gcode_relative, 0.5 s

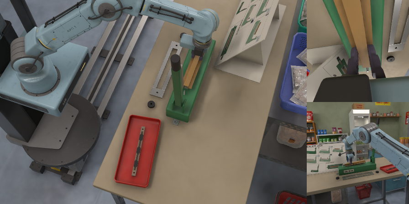R 670 228 95, 0 -4 -100, -100 0 0, 19. Base. Camera 823 -599 1329, -18 42 -89, 94 34 -3

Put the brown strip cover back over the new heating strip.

G91 G1 X-0.8 Y0.5 Z-8.2 A0.0 B0.0 C0.0 S13.8
